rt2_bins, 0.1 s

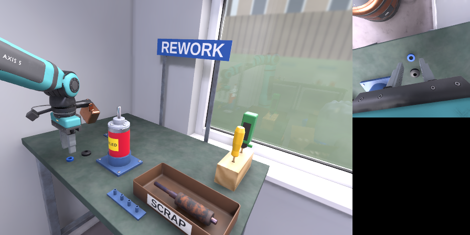R 385 487 834, 0 0 -100, -42 91 0, 40. Camera 415 -178 1168, 49 81 -32, 87 -49 9

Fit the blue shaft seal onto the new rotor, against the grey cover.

0 128 128 123 128 128 128 163
